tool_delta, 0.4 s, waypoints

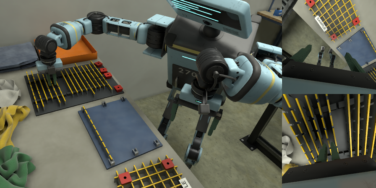R -378 673 906, -1 100 0, 86 1 50, 13. L 207 473 483, 0 100 0, -91 0 42, 110. Base. Camera 730, 6 61 79, 99 -10 0

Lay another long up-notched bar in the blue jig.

R499499521500500500500 L500500500 B500500500
